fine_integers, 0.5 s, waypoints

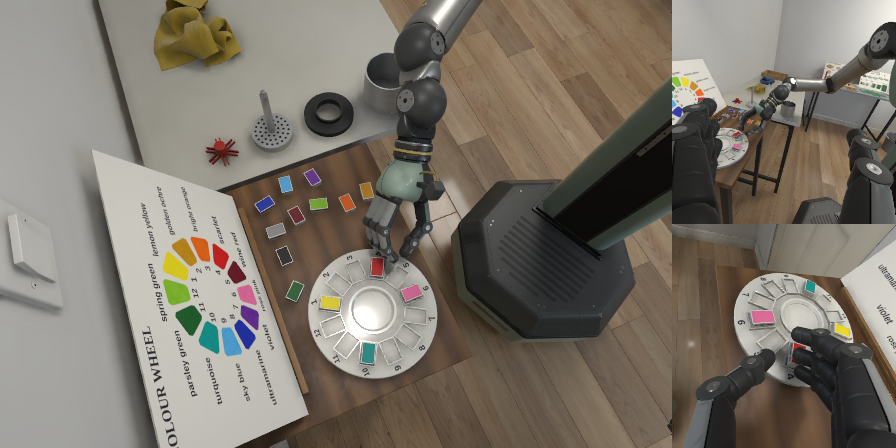R 553 -273 59, 66 46 -59, 73 -56 38, 17, tips 0 -18 145, 23 16 146, 0 16 146, -23 17 147. L 516 87 327, -24 -97 -7, -97 23 10, 126, tips 0 76 145, 23 -74 147, 0 -74 147, -23 -74 147. Camera 788 -184 748, -27 -26 -93, -69 72 0
55348,-27348,5883,-23512,-14468,-13943,1676,0,-1807,14488,2303,1639,14649,0,1638,14649,-2303,1683,14715,51566,8687,32667,11335,-13019,9300,12610,0,7576,14485,2303,-7410,14652,0,-7410,14652,-2303,-7410,14652

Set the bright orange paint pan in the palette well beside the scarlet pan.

55457,-27168,4494,-23567,-14411,-13914,1647,0,-1843,14482,2303,1651,14644,0,1650,14644,-2303,1668,14711,51549,8689,32681,11327,-13030,9311,12610,0,7576,14485,2303,-7410,14652,0,-7410,14652,-2303,-7410,14652
